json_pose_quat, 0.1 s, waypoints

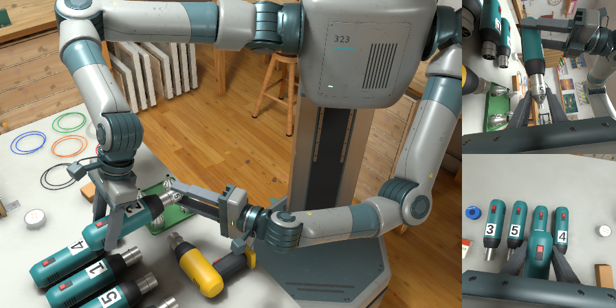R 523 -569 946, 20 -25 -95, -77 -64 0, 54. L 405 -425 959, -38 -92 -1, 1 -2 100, 35. Camera 1108 -246 1724, -74 -6 -67, -7 100 -1
{"right": {"position": [0.523, -0.569, 0.946], "rotation": [0.071, 0.894, -0.417, 0.147], "gripper": 0.054}, "left": {"position": [0.405, -0.425, 0.959], "rotation": [0.689, 0.699, -0.131, -0.143], "gripper": 0.035}}

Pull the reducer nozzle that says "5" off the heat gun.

{"right": {"position": [0.525, -0.572, 0.948], "rotation": [0.070, 0.895, -0.413, 0.153], "gripper": 0.044}, "left": {"position": [0.385, -0.402, 0.959], "rotation": [0.690, 0.696, -0.136, -0.145], "gripper": 0.025}}
